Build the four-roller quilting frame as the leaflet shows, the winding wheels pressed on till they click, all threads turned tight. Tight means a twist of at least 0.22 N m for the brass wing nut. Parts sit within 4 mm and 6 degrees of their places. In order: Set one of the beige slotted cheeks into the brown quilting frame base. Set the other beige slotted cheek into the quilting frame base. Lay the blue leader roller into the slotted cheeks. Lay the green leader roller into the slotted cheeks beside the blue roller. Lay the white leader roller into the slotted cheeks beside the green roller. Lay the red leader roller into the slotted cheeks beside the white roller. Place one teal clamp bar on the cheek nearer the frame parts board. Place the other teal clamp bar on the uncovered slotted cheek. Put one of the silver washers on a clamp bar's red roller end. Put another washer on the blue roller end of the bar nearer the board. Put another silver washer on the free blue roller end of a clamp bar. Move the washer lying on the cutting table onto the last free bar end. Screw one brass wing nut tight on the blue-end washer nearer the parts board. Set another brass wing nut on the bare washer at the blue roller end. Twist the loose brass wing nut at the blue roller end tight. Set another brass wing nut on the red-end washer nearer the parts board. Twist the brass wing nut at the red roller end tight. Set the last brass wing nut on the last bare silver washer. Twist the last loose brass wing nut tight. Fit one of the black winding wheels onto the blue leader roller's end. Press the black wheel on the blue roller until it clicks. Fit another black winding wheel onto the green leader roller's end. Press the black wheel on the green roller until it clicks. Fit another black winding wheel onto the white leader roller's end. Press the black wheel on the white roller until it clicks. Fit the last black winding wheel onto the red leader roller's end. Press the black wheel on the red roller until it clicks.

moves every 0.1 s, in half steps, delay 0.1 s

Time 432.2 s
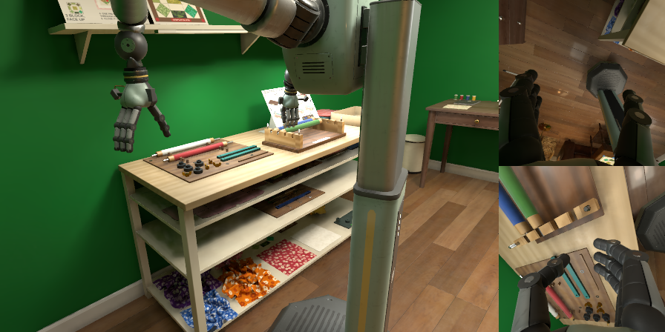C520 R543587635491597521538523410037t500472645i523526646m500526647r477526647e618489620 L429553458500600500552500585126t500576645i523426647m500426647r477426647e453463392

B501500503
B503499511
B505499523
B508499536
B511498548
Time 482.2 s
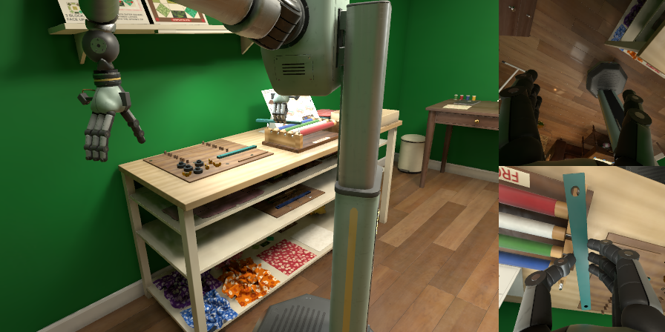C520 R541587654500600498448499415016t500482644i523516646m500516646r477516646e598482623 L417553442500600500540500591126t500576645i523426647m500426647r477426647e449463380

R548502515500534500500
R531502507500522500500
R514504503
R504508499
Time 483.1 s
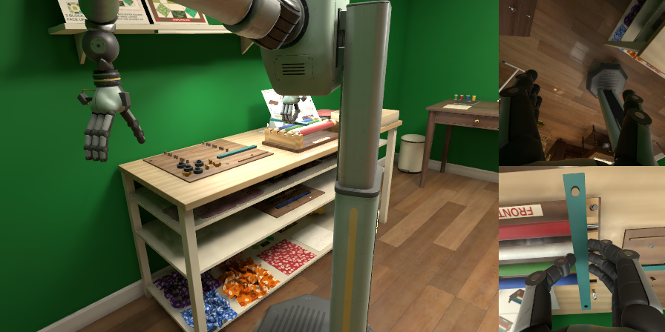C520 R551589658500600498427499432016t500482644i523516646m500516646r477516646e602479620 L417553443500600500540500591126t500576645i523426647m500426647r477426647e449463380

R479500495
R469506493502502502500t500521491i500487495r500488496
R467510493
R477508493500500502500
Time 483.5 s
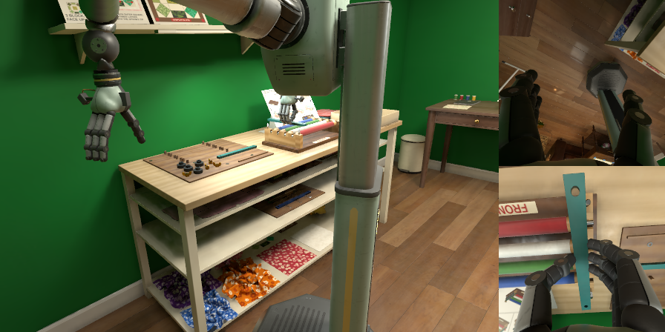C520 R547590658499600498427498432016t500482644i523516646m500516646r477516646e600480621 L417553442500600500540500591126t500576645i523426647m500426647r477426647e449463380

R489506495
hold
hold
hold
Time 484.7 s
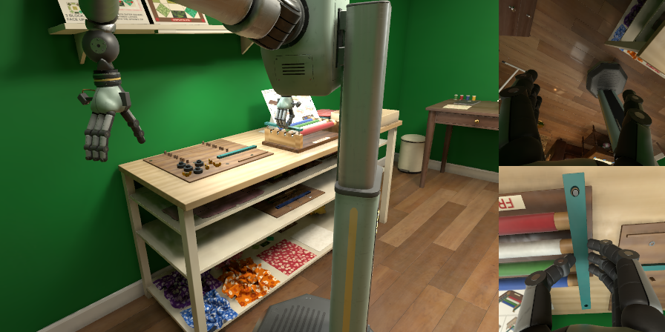C520 R544595657499600502427500432016t500482644i523516646m500516646r477516647e598482622 L417553443500600500540500591126t500576645i523426647m500426647r477426647e449463380

R501508494
R501508496
R501510496
R502510498498500500500
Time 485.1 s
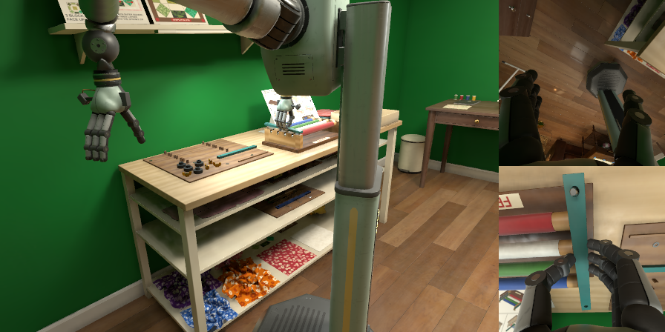C520 R544598657499600504427502432016t500482644i523516646m500516646r477516646e598482623 L417553443500600500540500591126t500576645i523426647m500426647r477426647e449463380

R502508498494500501500
R502508500489500502500
R502506502491500502500
hold
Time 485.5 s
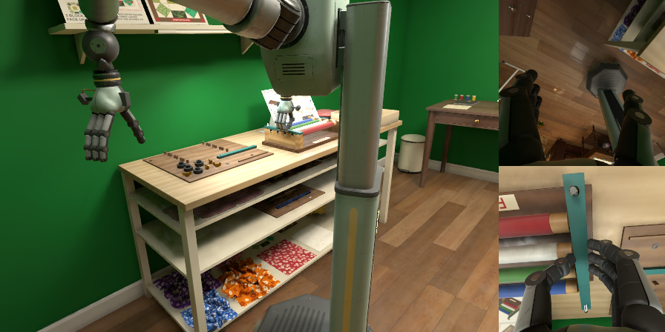C520 R544600657498600499427498432016t500482644i523516646m500516646r477516647e596484623 L417553442500600500540500591126t500576645i523426647m500426647r477426647e449463380

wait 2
Rt500511496i500493498m500493498r500494498
Rt500499500i500499500m500499500r500499500
Ri500501500m500501500r500501500
R502500498
Rt500500499i500501500m500501500r500501500
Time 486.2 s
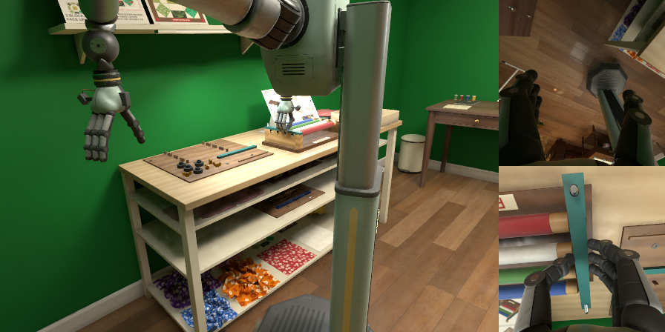C520 R544600657498600498427497432019t500480645i523517647m500517647r477517647e596484624 L417553442500600500540500591126t500576645i523426647m500426647r477426647e449463380

R502498498t500499500i500501500m500501500r500501500
R502492498t500496500i500504500m500504500r500504500
R500480498t500495500
R495460497500496500500t500496500
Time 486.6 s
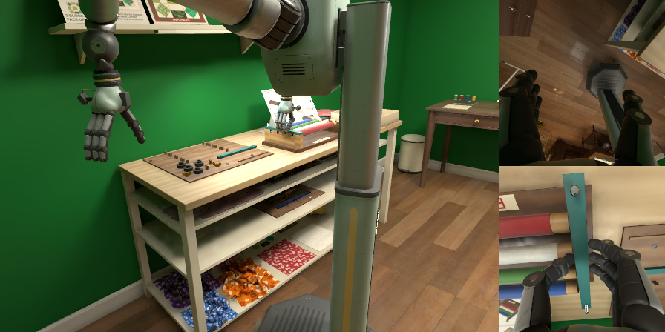C520 R544600657498600498427497432022t500479644i523519647m500519647r477519647e596484624 L417553443500600500540500591126t500576645i523426647m500426647r477426647e449463380

R487446495500488500500t500499500i500502500m500502500r500502500
R469452493500474500500
R449464491500458498500
R431482489500446498500
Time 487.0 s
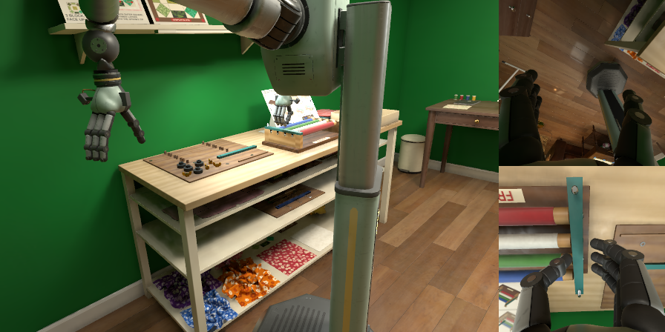C520 R540590657498600498434497425028t500476645i523522647m500522647r477522647e597482623 L417553442500600500540500591126t500576645i523426647m500426647r477426647e449463380

R421494489500438498500
R419500486500436498500
R419500486502436500500
R419498486502436500500
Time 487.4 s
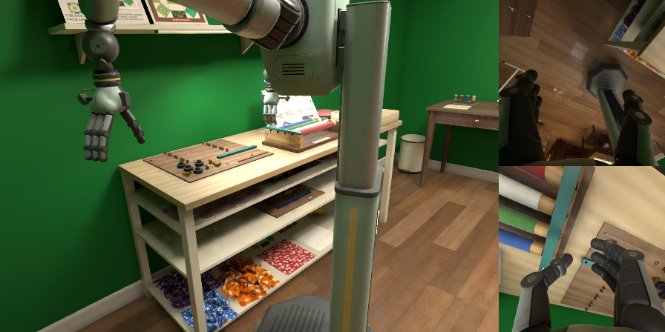C520 R524588654500600498473498404028t500476645i523522647m500522647r477522647e586489627 L417553443500600500540500591126t500576645i523426647m500426647r477426647e449463380

R417498486502434500500t500499501e430524513
R419500486502436500500
R421504487502438500500
R427526486500442500500
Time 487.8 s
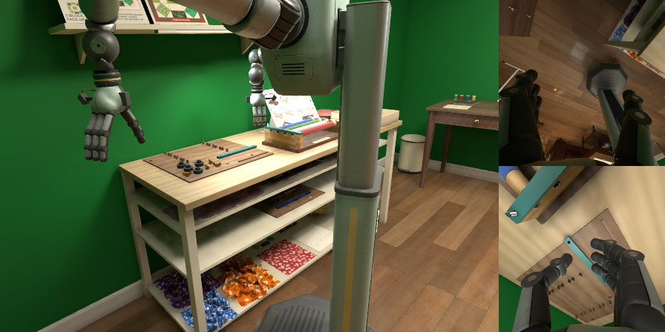C520 R506588652500600499522499402029t500476645i523522647m500522647r477522647e572494630 L417553442500600500540500591126t500576645i523426647m500426647r477426647e449463380

R439546491502450500500
R448570493502458500500
R460582493502468500500
R473568494502476500500
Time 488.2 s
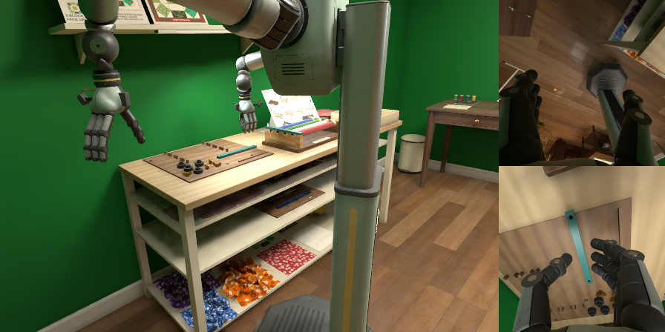C520 R491598650501600499557499418029t500475645i523522647m500522647r477522647e557501630 L417553442500600500540500591126t500576645i523426647m500426647r477426647e450463380

R484546497502486500500
R494526499502494502500
R500514498
R502504498
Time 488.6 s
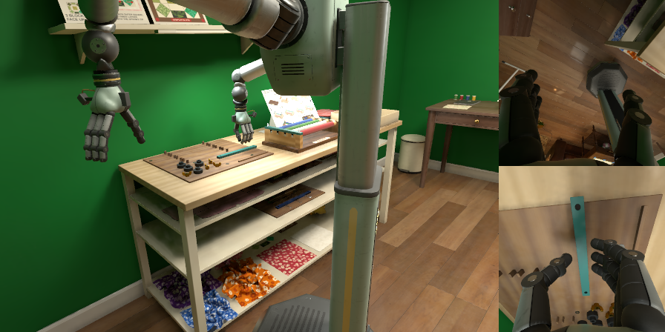C520 R487610649501600500567499426029t500475645i523522647m500522647r477522647e550506628 L417553442500600500540500591126t500576645i523426647m500426647r477426647e450463380

R502500498500500500500
hold
hold
R495504493
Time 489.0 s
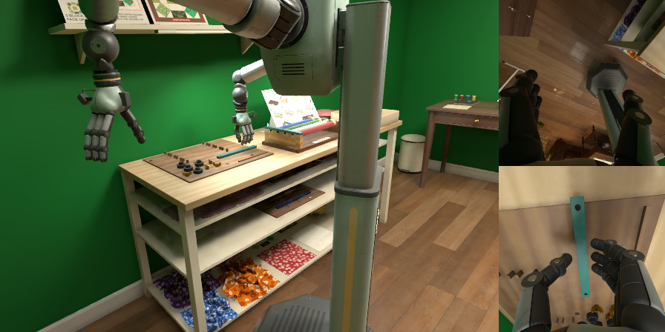C520 R487611649501600500567499426029t500475645i523522647m500522647r477522647e550506628 L417553442500600500540500591126t500576645i523426647m500426647r477426647e450463380

R490512488498500502500
R488524487
R488530489498500502500
R494528490
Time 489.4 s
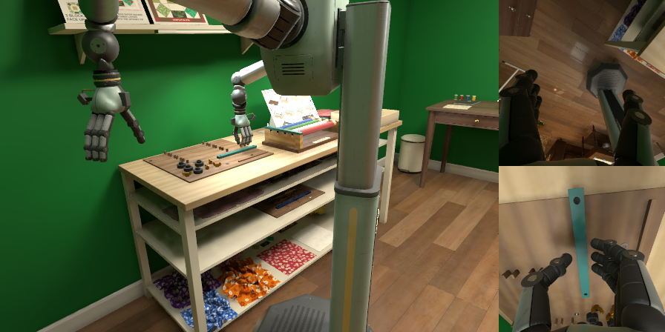C520 R485613648500600499567499426029t500475645i523522647m500522647r477522647e548508627 L417553442500600500540500591126t500576645i523426647m500426647r477426647e450463380

R499518496
R502508498
hold
hold
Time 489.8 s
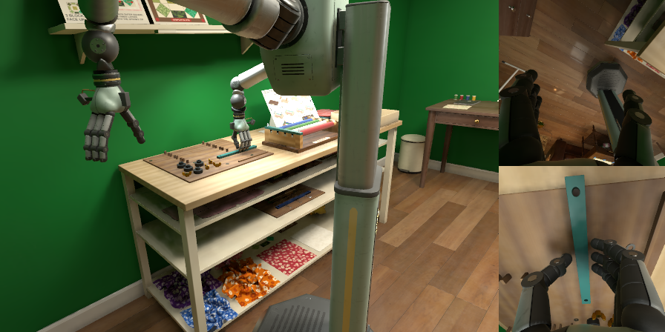C520 R484618647500600498567498426029t500475645i523522647m500522647r477522647e546511626 L417553442500600500540500591126t500576645i523426647m500426647r477426647e450463380

hold
R500500498
R500504498
R502508498
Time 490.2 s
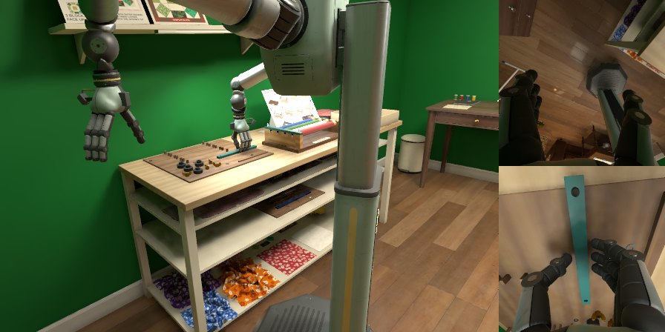C520 R484618647500600498567499426029t500475645i523522647m500522647r477522647e546511626 L417553442500600500540500591126t500576645i523426647m500426647r477426647e450463380

R502508498
R502508498
R502508500
R502508500
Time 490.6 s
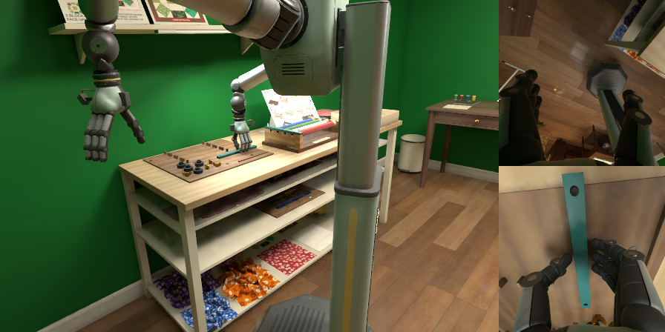C520 R484621647500600498567498426029t500476645i523522647m500522647r477522647e545512626 L417553442500600500540500591126t500576645i523426647m500426647r477426647e450463380

R502498498
Rt500499500
hold
hold
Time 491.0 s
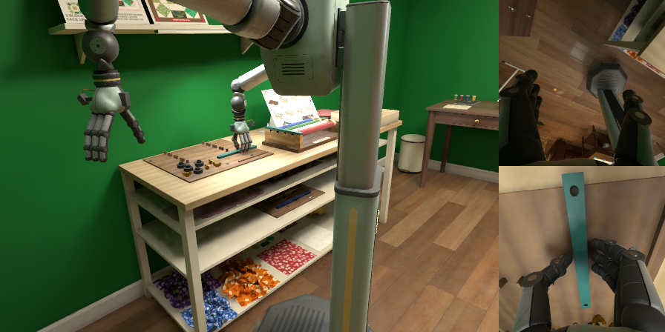C520 R484621647500600498567499426029t500476645i523522647m500522647r477522647e545512626 L417553442500600500540500591126t500576645i523426647m500426647r477426647e450463380

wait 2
Rt500503500i500497500m500497500r500496500
R500502500t500507500i500494500m500494500r500494500
Rt500510500
Rt500505500i500495500m500494500r500494500
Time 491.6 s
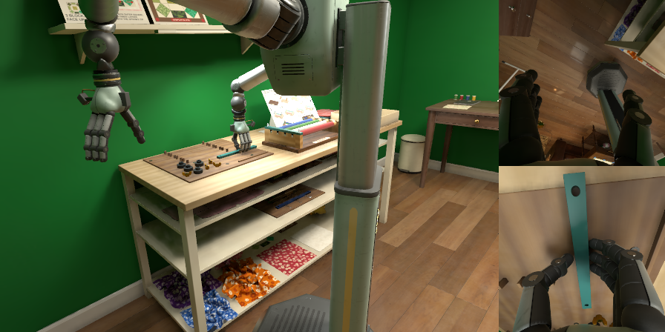C520 R484621647500600498567499426023t500479645i523519647m500519647r477519647e545512626 L417553442500600500540500591126t500576645i523426647m500426647r477426647e450463380

R503502497t500501500i500495500m500494500r500494500
Rt500505498i500497499m500497499r500496499
Rt500515494i500494498m500493497r500493497
Rt500523489i500491496m500490495r500490495
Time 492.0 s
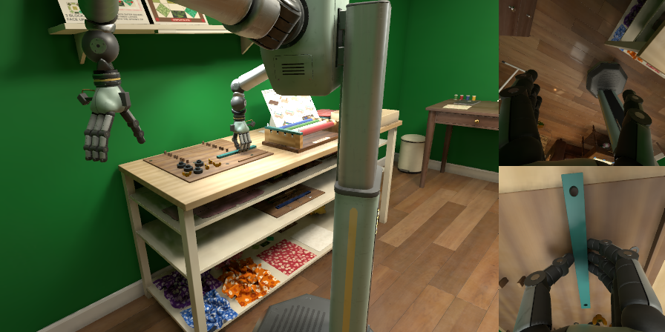C520 R484621647500600498567499426019t500480645i523516647m500516647r477516648e545512626 L417553442500600500540500591126t500576645i523426647m500426647r477426647e450463380

R503498497t500525488i500490496m500489495r500489495
R503490497t500524489i500489496m500488496r500488495
R502472498t500523490
R502452498r500487495
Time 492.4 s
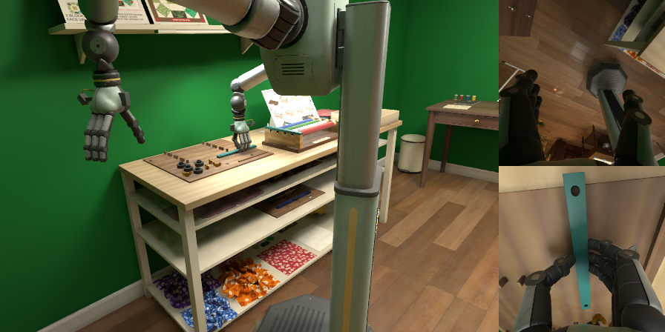C520 R484620647500600498567499426016t500482644i523516646m500516647r477516647e545512626 L417553442500600500540500591126t500576645i523426647m500426647r477426647e450463380

R502426498t500522490m500487495
R500406498
R500396498
R504396501500504500500e514454511
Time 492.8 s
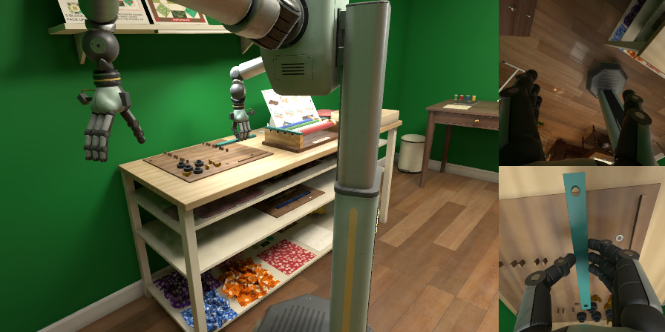C520 R484603647500600498567499426016t500482644i523516646m500516647r477516647e550505628 L417553442500600500540500591126t500576645i523426647m500426647r477426647e450463380

R510418508500516500500e512458509
R517440516498528500500e511464506
R523466524498538498500e507474504
R526484530500546498500
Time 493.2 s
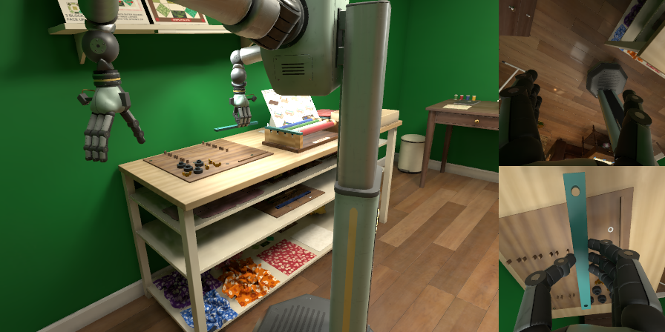C520 R486587650499600498555499417016t500482644i523516646m500516647r477516647e554496630 L417553442500600500540500591126t500576645i523426647m500426647r477426647e450463380

R526494532500548500500
R526496530500546500500
R522494523500536500500
R513494513500522500500
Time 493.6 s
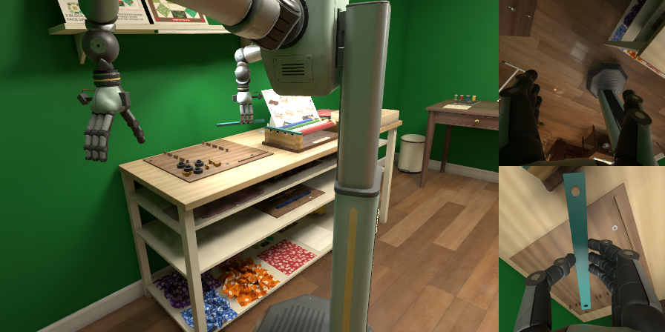C520 R491586657500600499524499403016t500482644i523516646m500516647r477516647e557494631 L417553442500600500540500591126t500576645i523426647m500426647r477426647e450463380

R507496504500510500500
hold
hold
hold
B500497496
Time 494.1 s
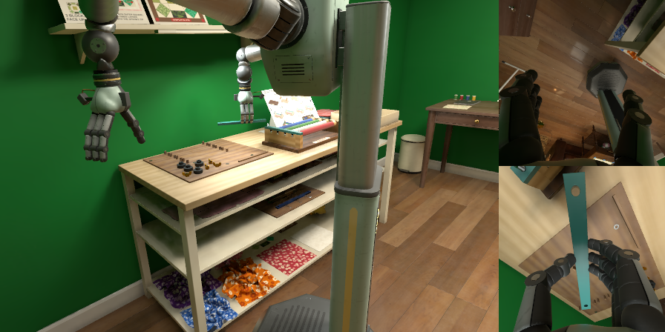C520 R493585658500600499517499401016t500482644i523516646m500516647r477516647e558494631 L417553442500600500540500591126t500576645i523426647m500426647r477426647e450463380

B500488486
B499474471
B498461456
B497452444
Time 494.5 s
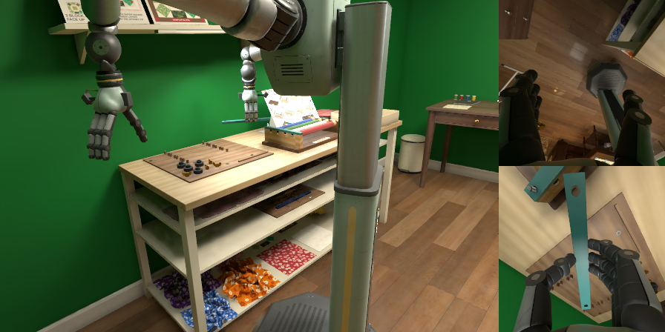C520 R501584663500600500513500401016t500482644i523516646m500516647r477516647e567494635 L417554451500600501544499590126t500576645i523426647m500426647r477426647e448463389

R510506510 B496445436
B495442433
B495443434
B496447438
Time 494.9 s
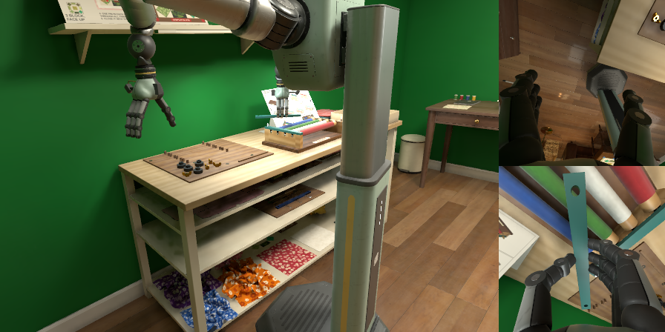C520 R548586692500600499495499400016t500482644i523516646m500516647r477516647e606494650 L426553499500600500560500580126t500576645i523426647m500426647r477426647e444463430

Rt500522491i500488495 B497454445
B498464457
B499476472
B499489487
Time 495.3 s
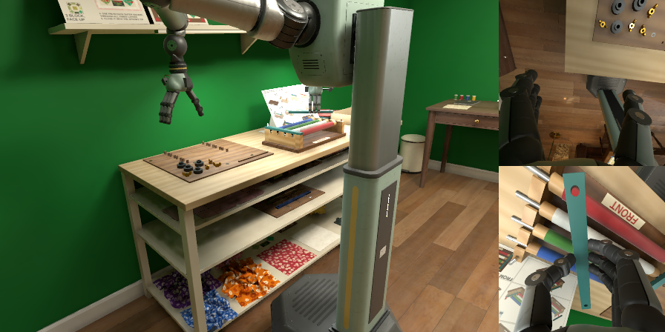C520 R593586707499600499478498402016t500482644i523516646m500516647r477516647e643494656 L441553537500600500572500569126t500576645i523426647m500426647r477426647e446463465

hold
hold
hold
hold
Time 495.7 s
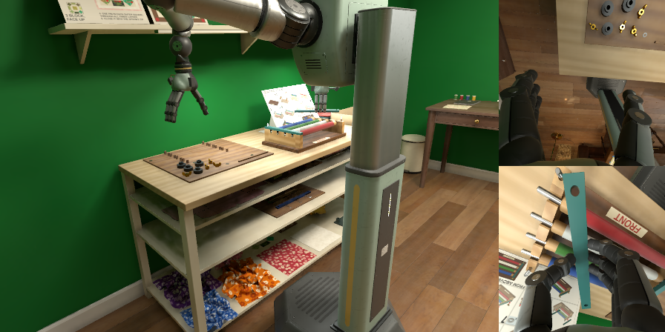C520 R598585707499600499476499403016t500482645i523516646m500516647r477516647e648494656 L442554540500600500574500568126t500576645i523426647m500426647r477426647e447463470

hold
hold
hold
hold
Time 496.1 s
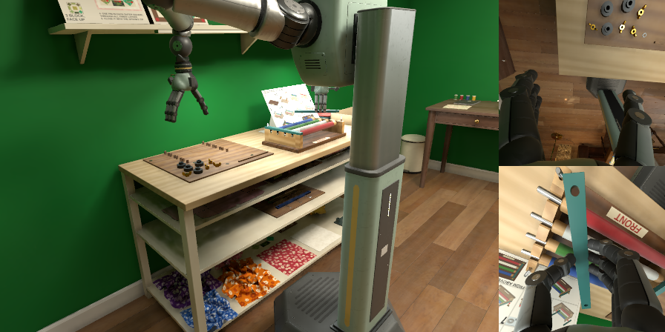C520 R599586708499600499476499403016t500482645i523516646m500516647r477516647e647494656 L443553541500600500574500567126t500576645i523426647m500426647r477426647e447463470

hold
R504498499500506500500
R513500505500516500500
R523500509500528500500
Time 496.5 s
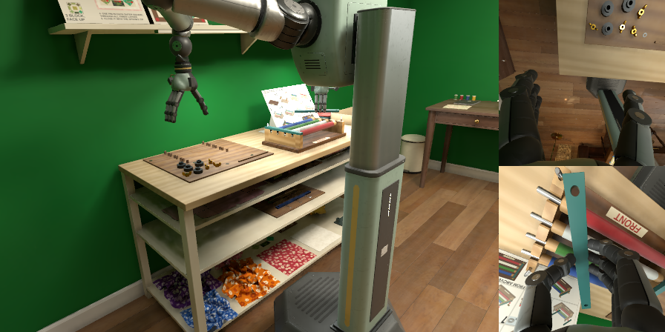C520 R599585708499600499475499403016t500482645i523516646m500516647r477516647e647494656 L442553541500600500574500567126t500576645i523426647m500426647r477426647e447463470

R528500512500536500500
R532502513500540500500
R534502514500544500500
R532502513500542498500
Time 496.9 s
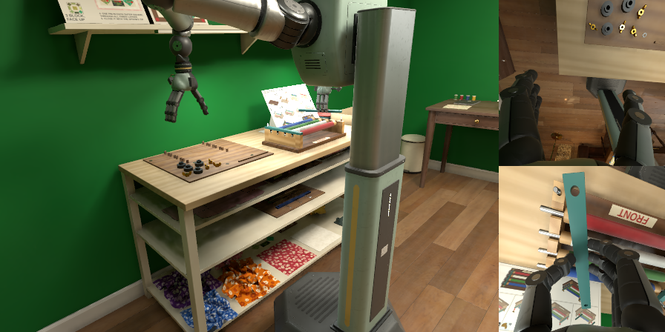C520 R604586711499600499451499413016t500482645i523516646m500516647r477516647e649495656 L443553541500600500574500567126t500576645i523426647m500426647r477426647e447463470

R528502512500536498500
R521504509500526500500
R513504505502518500500
R506506501
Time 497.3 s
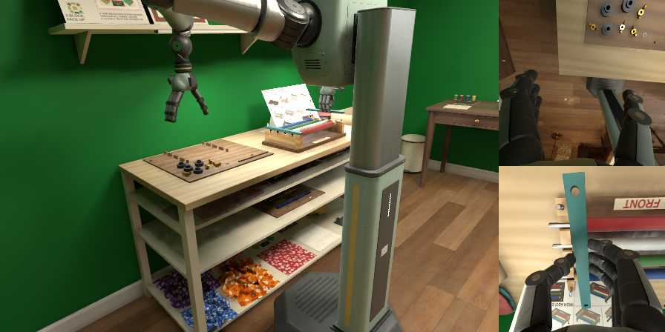C520 R610587714500600499430499429016t500482645i523516646m500516647r477516647e649495655 L442553541500600500574500567126t500576645i523426647m500426647r477426647e447463470

R502506498500502500500
R501504496
hold
hold
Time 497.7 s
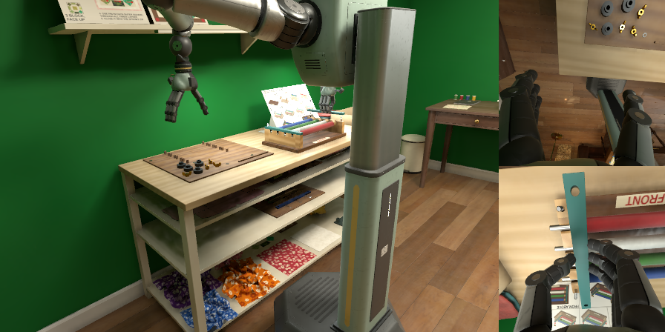C520 R611589714499600499427499432016t500482645i523516646m500516647r477516647e649496655 L443553541500600500574500567126t500576645i523426647m500426647r477426647e447463470

hold
R505498507
R508500520502500502500
R510506529
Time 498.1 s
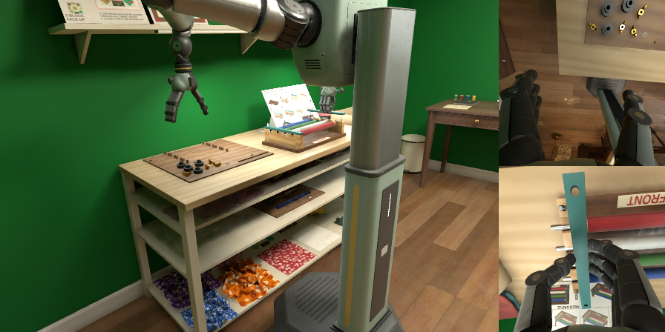C520 R611589716499600499427499431016t500482645i523516646m500516647r477516647e649496656 L443553541500600500574500567126t500576645i523426647m500426647r477426647e447463470

R512510531502500502500
R507508522502500502500
R506506511
hold
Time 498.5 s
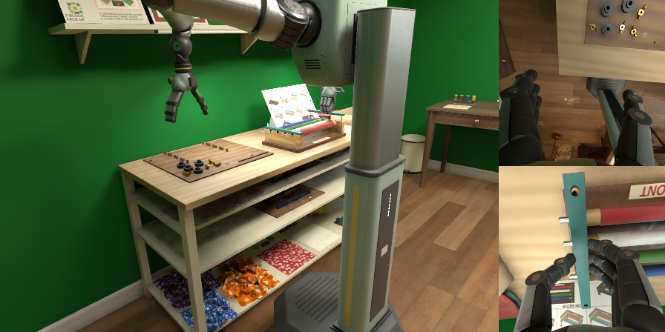C520 R613592722497600500427498432016t500482645i523516646m500516647r477516647e644497657 L442553541500600500574500567126t500576645i523426647m500426647r477426647e447463470

hold
hold
hold
hold
R500502498
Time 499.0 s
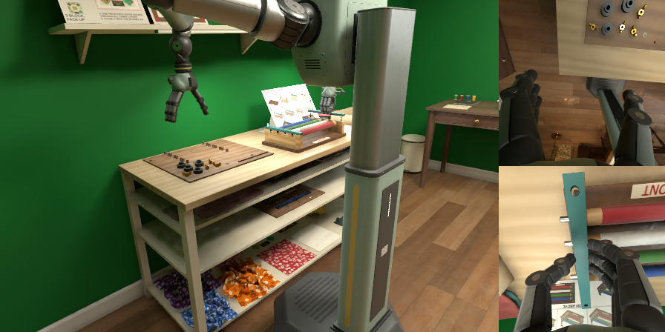C520 R613592722498600500427498432016t500482645i523516646m500516647r477516647e644498657 L443553541500600500574500567126t500576645i523426647m500426647r477426647e447463470

R500506498
R501510496
R501510496
R501508494506500499500
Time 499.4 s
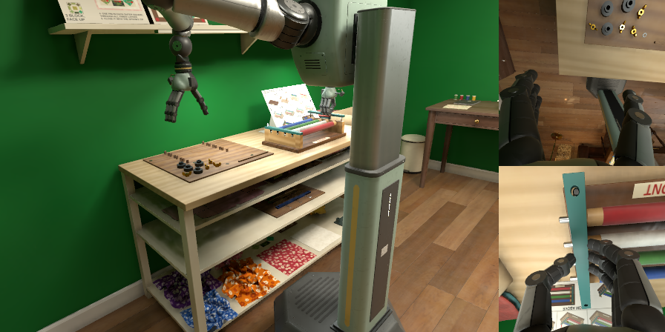C520 R613594722498600500427498432016t500482645i523516646m500516647r477516647e643498657 L442553541500600500574500567126t500576645i523426647m500426647r477426647e447463470

R500506492511500498500
R499504494508500500500
R499506494506500501500
R501508496
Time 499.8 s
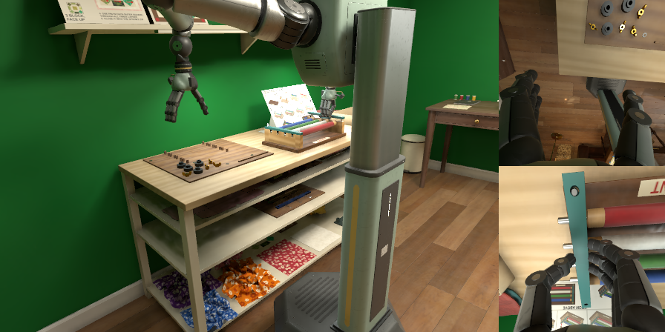C520 R613596721498600505427502432016t500482645i523516646m500516647r477516647e647499656 L443553541500600500574500567126t500576645i523426647m500426647r477426647e447463470

R501510496
R500510498498500500500
R500508498496500499500
R502508500492500500500
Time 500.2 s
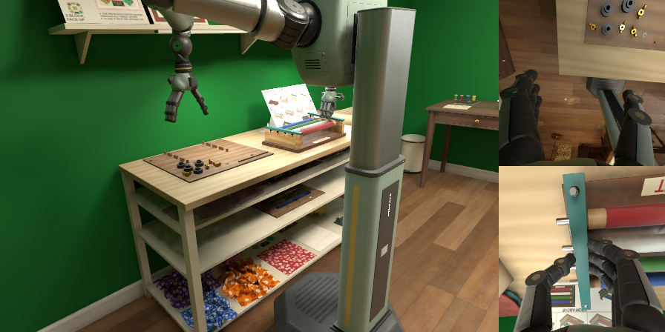C520 R613598721498600505427502432016t500482645i523516646m500516647r477516647e647500656 L442553541500600500574500567126t500576645i523426647m500426647r477426647e447463470

R502508502489500502500
hold
hold
hold
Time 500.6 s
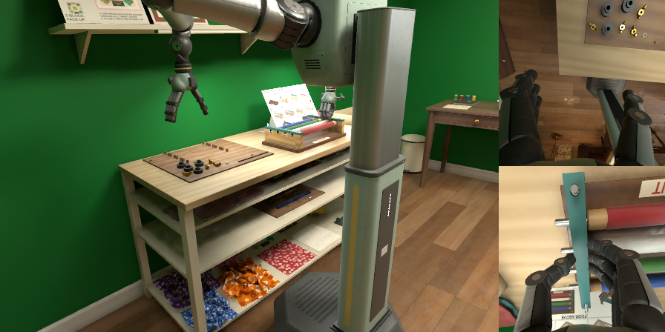C520 R613600722497600500427498432016t500482645i523516646m500516646r477516647e641501658 L442553541500600500574500567126t500576645i523426647m500426647r477426647e447463470

Rt500520491i500489496m500489496r500489496
Rt500509497i500495499m500495499r500495499
Rt500499500i500501500m500500501r500501500
R500500498m500501500
hold
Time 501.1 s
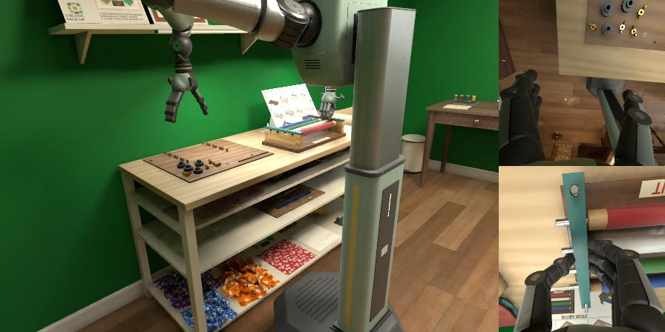C520 R613600722497600500427498432018t500480645i523517646m500516647r477517647e641501658 L442553541500600500574500567126t500576645i523426647m500426647r477426647e447463470

R500500498t500500499i500501500m500501500r500501500
R500490498t500499500i500502500m500502500r500502500
R499476496t500496500i500505500m500506500r500505500
R498454489500494500500t500495500i500504500r500504500
